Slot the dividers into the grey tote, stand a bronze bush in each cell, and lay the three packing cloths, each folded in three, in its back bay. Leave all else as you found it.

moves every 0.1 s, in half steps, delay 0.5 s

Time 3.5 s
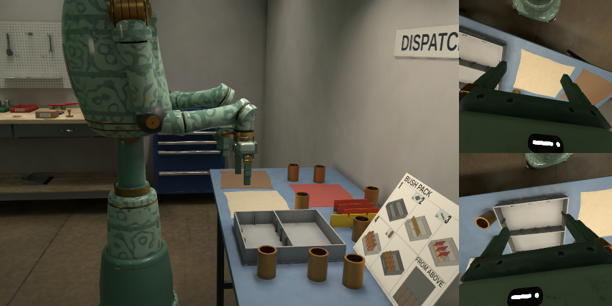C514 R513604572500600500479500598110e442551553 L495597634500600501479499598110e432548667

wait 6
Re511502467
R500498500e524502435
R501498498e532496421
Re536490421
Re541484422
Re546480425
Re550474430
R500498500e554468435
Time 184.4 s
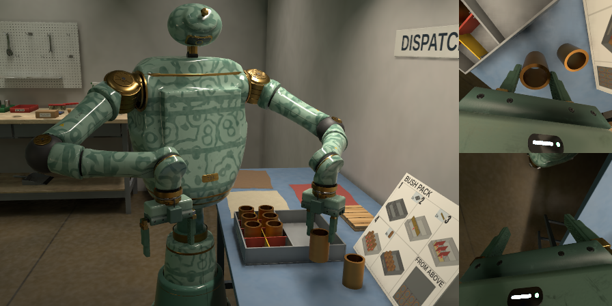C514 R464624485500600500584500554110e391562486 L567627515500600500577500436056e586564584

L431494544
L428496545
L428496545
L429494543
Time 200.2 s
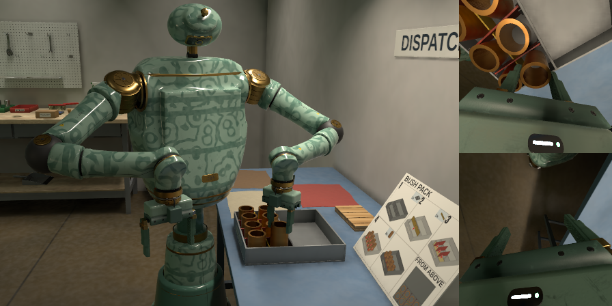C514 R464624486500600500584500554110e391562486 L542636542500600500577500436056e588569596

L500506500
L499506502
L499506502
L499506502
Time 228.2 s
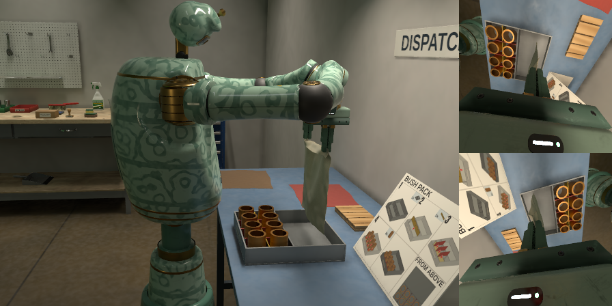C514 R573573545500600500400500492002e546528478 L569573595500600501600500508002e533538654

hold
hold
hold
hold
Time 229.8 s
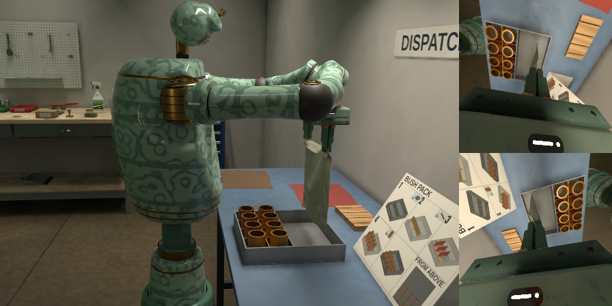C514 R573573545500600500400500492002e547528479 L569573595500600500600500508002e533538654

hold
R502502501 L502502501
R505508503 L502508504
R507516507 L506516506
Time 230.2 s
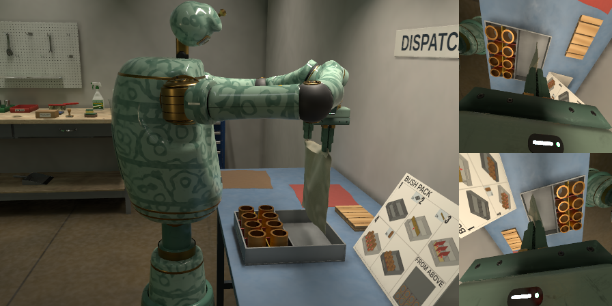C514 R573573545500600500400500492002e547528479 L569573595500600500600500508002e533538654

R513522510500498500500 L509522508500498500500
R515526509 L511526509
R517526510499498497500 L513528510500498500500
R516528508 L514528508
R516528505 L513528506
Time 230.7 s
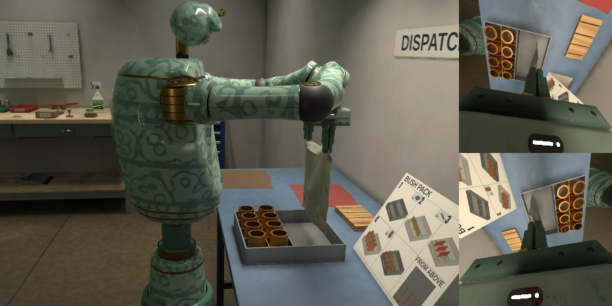C514 R574575546499600500400500492002e547530480 L570575596500600500600500508002e533540654

R514530504 L512530503
R514530504 L512532503
R512532503 L512532503
R510532499 L511530502
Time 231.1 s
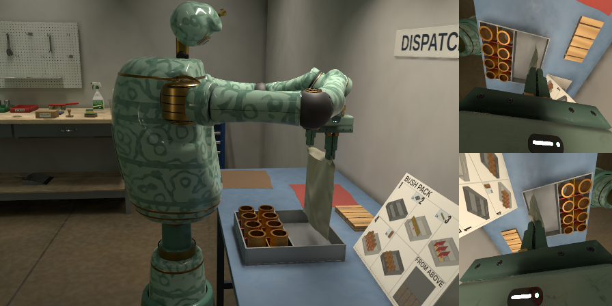C514 R578580548500600500400500490002e548533482 L573580598500600500600500510002e532543654

R503530499 L503528499e494530494
R494526499 L494528499498500499500
R484522500 L483524497
R475518499 L475518499
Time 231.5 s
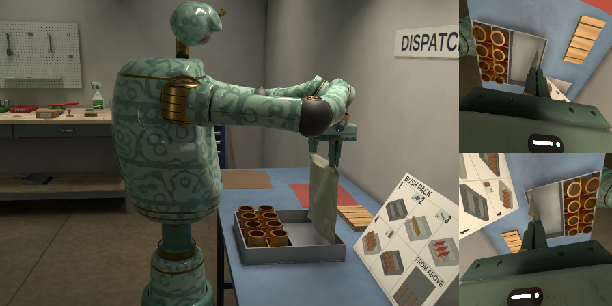C514 R581587549500600500400500490002e548537484 L576587599499600500600500510002e532548653

R470514496 L469514497
R465514495 L467512496
R467516496 L467514496
R471518498 L469518497
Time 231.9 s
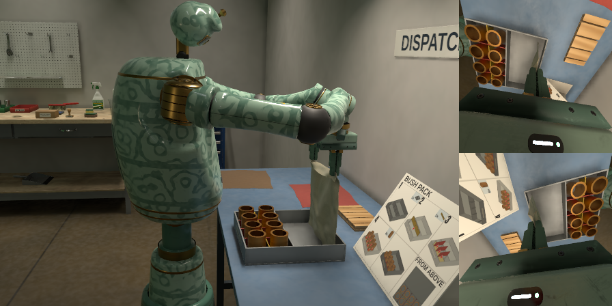C514 R581593549500600500400500490002e548542485 L576593599500600500600500510002e531554652

R473520498 L473522498
R473524498 L475524499
R476526497 L474526496
R476526497 L476526497
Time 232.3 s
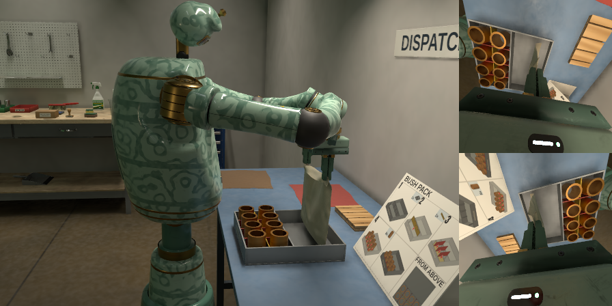C514 R575597548501600500400501490002e547544482 L570597598500600500600500510002e529556655

R476526497 L476526497
R476526497 L475526499
R476526497e493524493 L475526499e485524502
R476526497 L476526497
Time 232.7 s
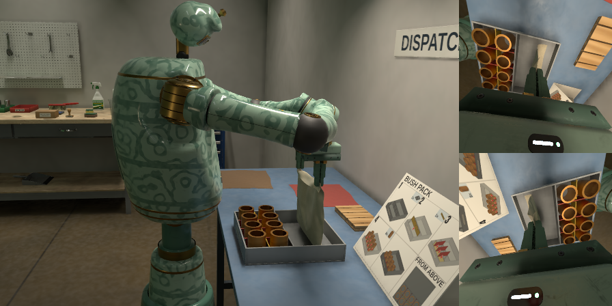C514 R569602548501600500400500490002e546546479 L564602598500600500600500510002e526559657

R478526498 L476526497
R478526498 L476526497
R478524498 L478524498
R478522498 L479522499
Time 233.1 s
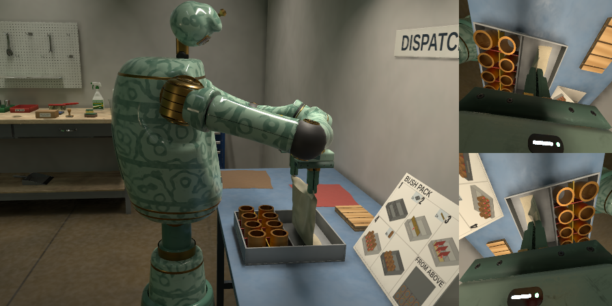C514 R564607547500600500400500490002e544550478 L559607597500600500600500510002e524563659

R482516498 L484516500
R489512498 L489510498
R496506500 L494506499
L498502499
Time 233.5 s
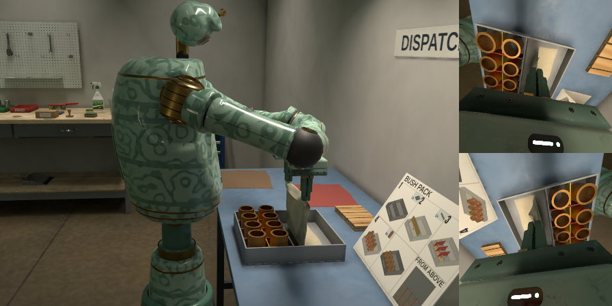C514 R560613547500600500400500490002e543554477 L554613597500600500600500510002e521568659

hold
hold
hold
hold
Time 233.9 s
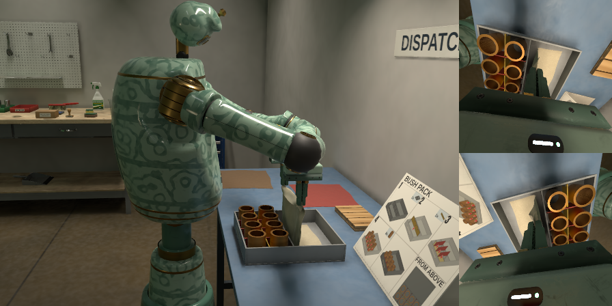C514 R557616546500600500400500490002e541557476 L552616596500600500600500510002e519570660

hold
hold
hold
hold
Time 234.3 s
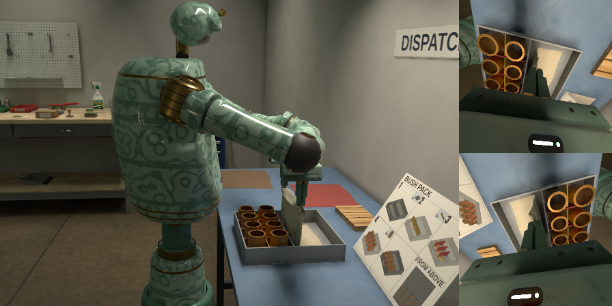C514 R557617546500600500400500490002e541557476 L552617596500600500600500510002e518571660

hold
R503502499 L502502501
R504508500500498500500 L504508500
R509516501 L510516499
R514522499 L514522499
R519526500502500501500 L518524502
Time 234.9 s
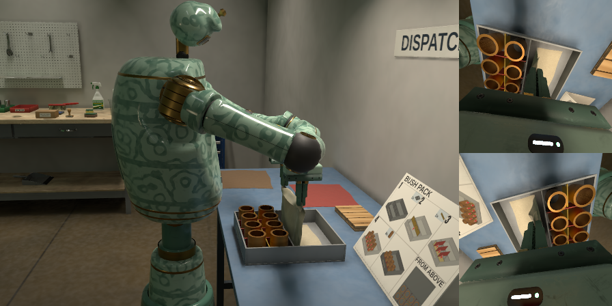C514 R557616546500600500400500490002e541557476 L552617596500600500600500510002e518571660

R522526502 L522524502
R525522501 L525522501
R527520502 L527520502
R528518503 L528518503e499514483
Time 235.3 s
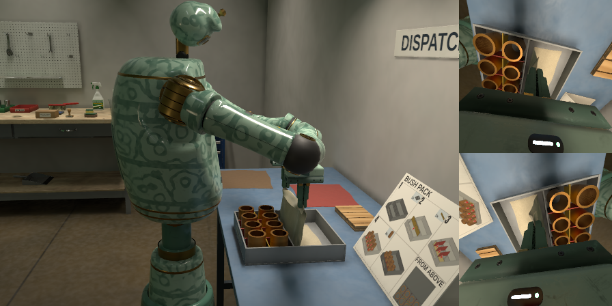C514 R558619547500600500401500489002e541558476 L553619596500600500600500510002e518572659

R529518502 L528518503
R529518502 L528518503501498498500
R528518503 L529518502
R528518503 L529518502
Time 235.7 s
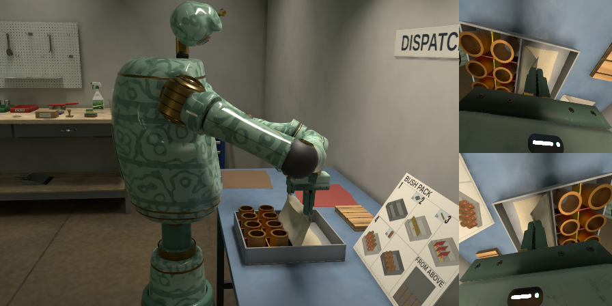C514 R563624547499600500401499489002e540561478 L558624597500600500600500510002e518574656

R529518502 L528518503
R528518503 L528518503
R528518503 L528518503
R528518503 L529518502
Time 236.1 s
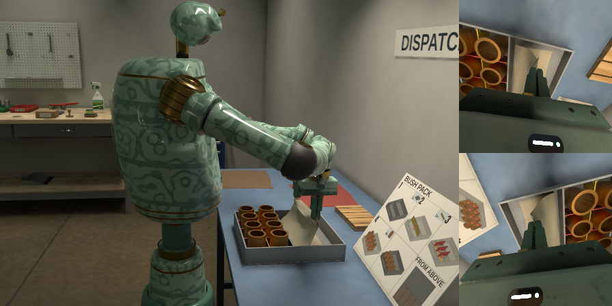C514 R570628547499600500401499489002e540563481 L565628597500600500599500511002e518577653

R529518502 L529518502
R527518502 L528516501
R525516501 L524514503
R520510503 L520512503
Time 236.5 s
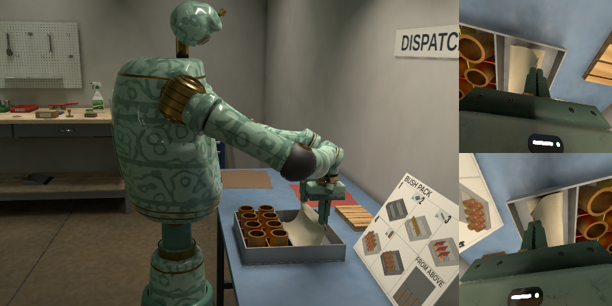C514 R576632548499600500401499489002e541565485 L571632598500600500599500511002e519578649

R512506500 L512508503
R504502500
hold
hold
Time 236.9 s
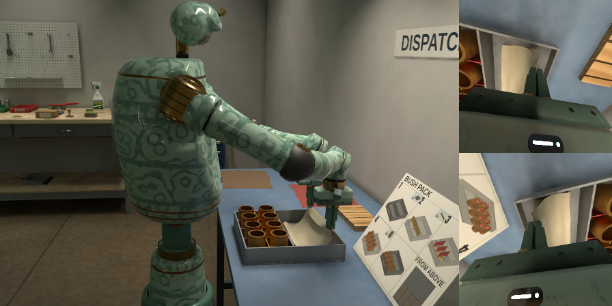C514 R583637548499600501401499489002e541567491 L578637598500600500599500511002e522578643

L500500500
hold
hold
hold
hold
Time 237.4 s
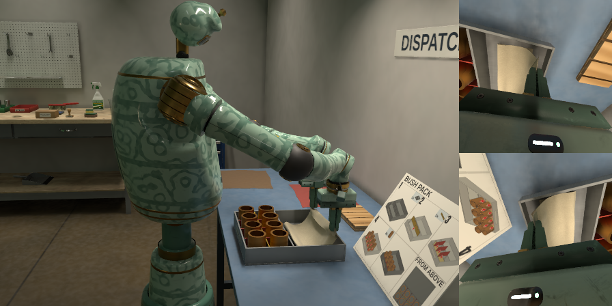C514 R585638549500600501401500489002e541567492 L579638599500600500599500511002e522578642

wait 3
R497502501 L497502501
R496508500 L496508500
R493516500 L494516499500502500500
R491522499 L492522498
R491526499498500499500 L489526498
R489528498 L488526500
R487526499 L487526499
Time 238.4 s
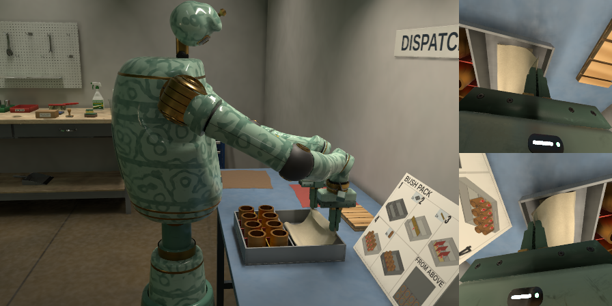C514 R585638549500600501401500489002e541567492 L579638599500600500599500511002e522578642

R482524498 L482524498
R478520498500502500500 L478520498
R474516496 L473516498
R473516498 L473516498
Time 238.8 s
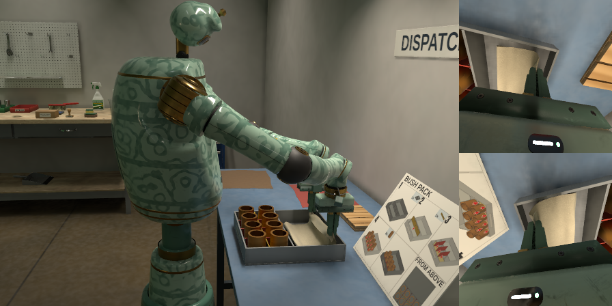C514 R583643548500600500401500489002e540570493 L578643598500600500599500510002e521580642

R473516498 L473516498
R473516498 L473518498
R473518498 L473518498
R475516499 L474516496
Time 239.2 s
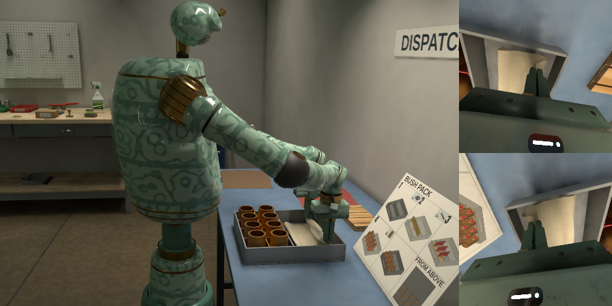C514 R580648548500600500401500490002e538572492 L575648598500600500599500510002e518582642

R478514498 L476514497
R482510498 L482510498
R488508497 L488506500
R494504499
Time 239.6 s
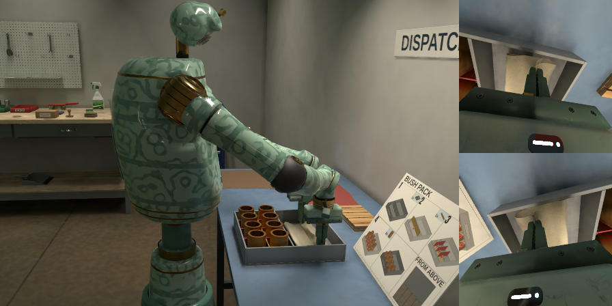C514 R574651548500600500400500490002e536575490 L569652598500600500599500510002e515585644

hold
L500500500
hold
hold
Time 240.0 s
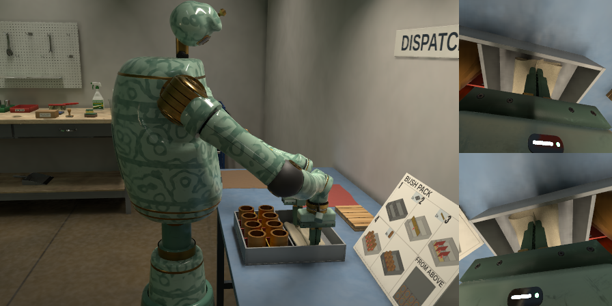C514 R570655548500600500401500490002e535577488 L564655597500600500599500510002e512587646

R502498497500500504500 L500496500498500503500
R504494498499500509500 L503492499498500508500
R505490499498500515500 L504488500498500515500
R505486499498500518500 L504486500499500521500
R504486500499500521500 L504486500498500522500
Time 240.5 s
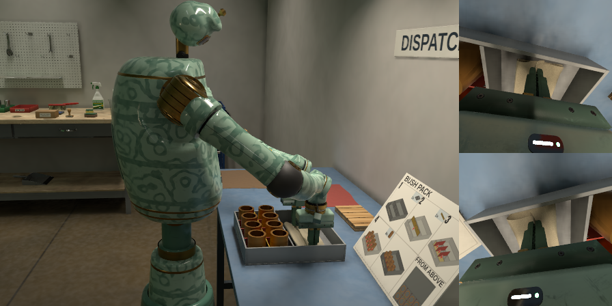C514 R569655548500600500401500490002e534577488 L564655597500600500599500510002e512587646

R503490499498500522500 L501488498498500522500
R500492500496500521500 L500492500498500522500
R500494500496500521500 L500496500499500521500
R500496500496500521500 L500496500497500520500
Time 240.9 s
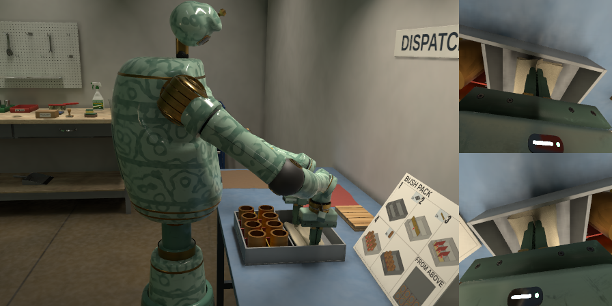C514 R569653547492600499401492490002e535576490 L564653597492600499599508510002e514586645

R500496500498500522500 L500496500499500521500
R500496500497500520500 L502494501499500521500
R500496500497500520500 L502494501499502521500
R500496500497500517500 L502496501500500516500
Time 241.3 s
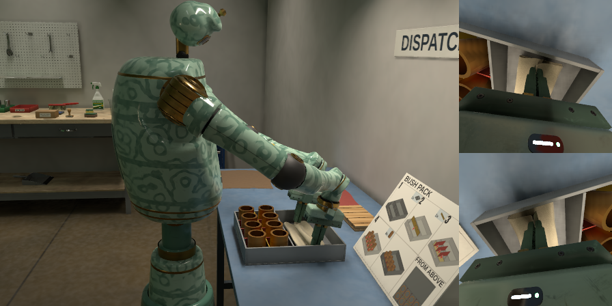C514 R570652547477597498403476490002e537574496 L565652597476597497597524510002e519583639

R497496501497500512500 L500498500500500512500
R498498499 L497498501499500506500
L498498499
hold
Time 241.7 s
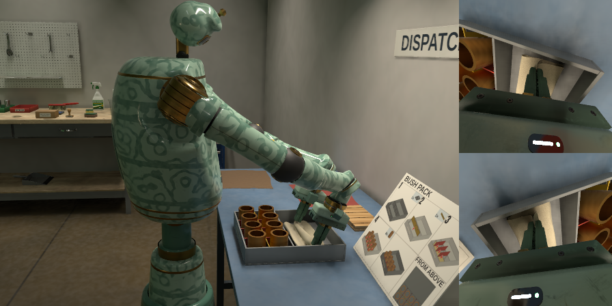C514 R570651547462592496408462491002e538573506 L565651597462592496592539510002e523580631

R500500500502500501500
hold
hold
R497498501
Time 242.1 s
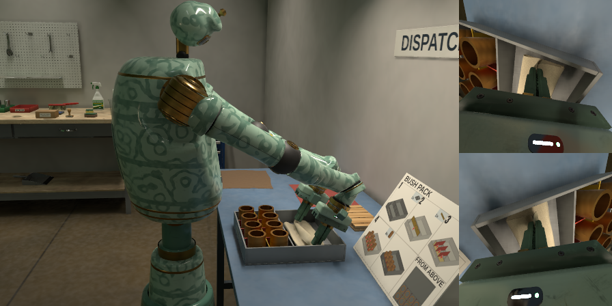C514 R570651547455589495411455491002e538571518 L565650597455589495588546509002e526576624

hold
hold
R497502501499500497500 L499502502501500498500
R499504502500500496500 L499506502500500496500
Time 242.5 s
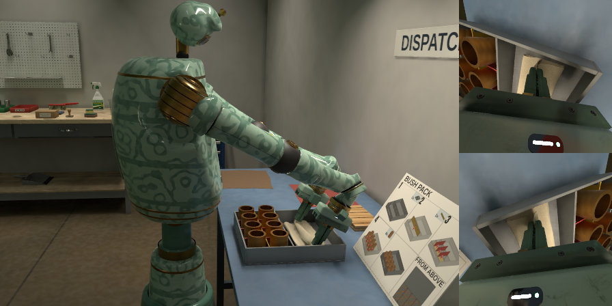C514 R571651547455589496411454491002e538571519 L565650597455589495589546509002e526576623

R503506502501500494500 L502508501501500491500
R506508501501500491500 L506510501501500491500
R509510501502498489500 L509512501501500491500
R509510501502500489500 L510510499501500491500
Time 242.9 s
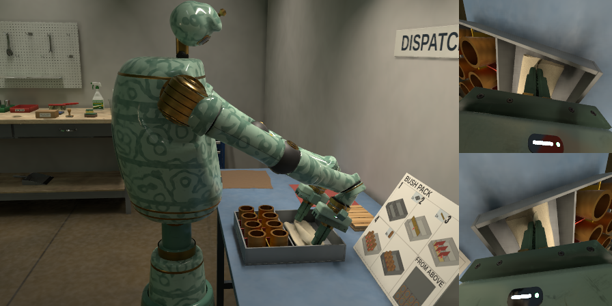C514 R570651547455589496411455491002e538571518 L565650597455589495589545509002e526576623

R506508501 L507506500501500491500
R504504500500500496500 L504504500501500494500
hold
hold
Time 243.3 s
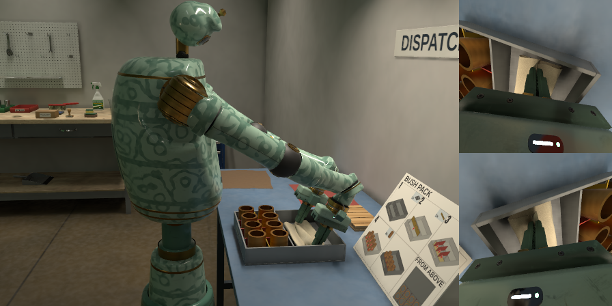C514 R571652548460592496409460490002e538572514 L566652598460591496591541509002e525578626

L500498500
hold
R497500501500500500510 L497498501500500500510
R496498500500500500507 L496498500500500500507
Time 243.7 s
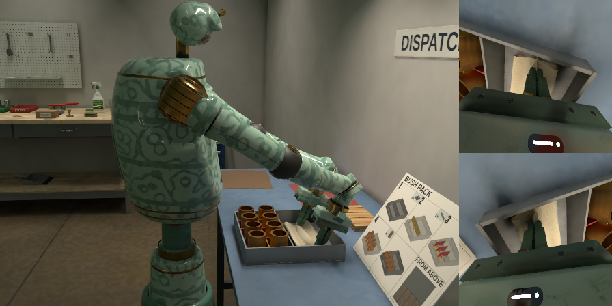C514 R573654548464593497407464490002e538573513 L568654598464593497593536510002e525579627

R491496499500500500517 L491496499500500500515
R487494499 L485494498
R485492498500500500513 L482492498500500500530
R485490498499502497500 L484490500
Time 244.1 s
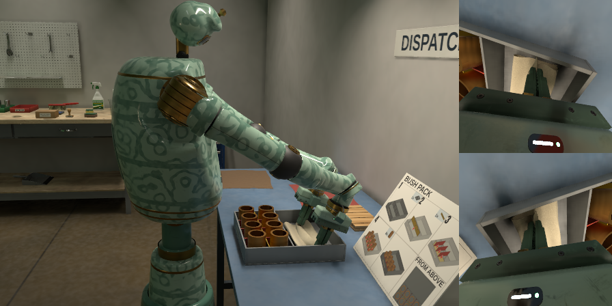C514 R573654548464593497407464490002e538573512 L568654598464593497593536510002e525579627

R487486499500502493500 L487484499500500496500
R489480498502500489500 L489478498500500488500
R494472499502500485500 L491474499500500484500
R496468500502500482500 L493470500502500482500
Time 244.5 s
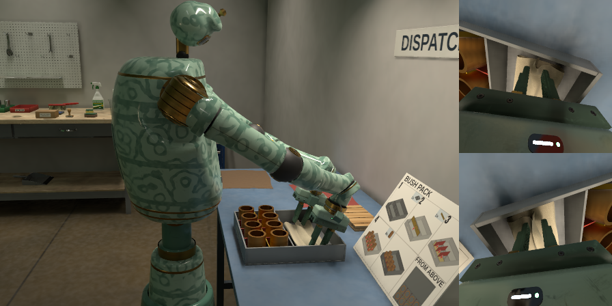C514 R571653548464593497407464490037e538573509 L566653597465593497593536510037e524580629

R496470500502500482503 L496470500502500482503
R496478500501500487500 L497476498501500487500
R496486500502500492500 L497486498501500491500
R497492501502500497500 L498494499
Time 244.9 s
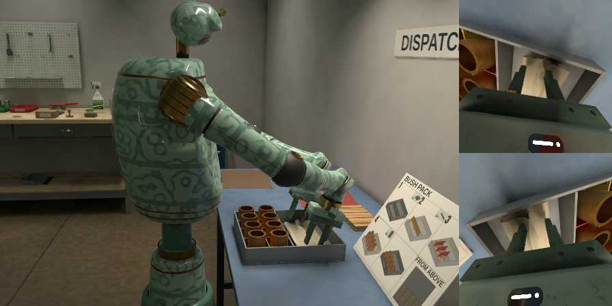C514 R568650547470595497405470490038e538574500 L563649597470595497595530510038e521581636

hold
hold
hold
hold
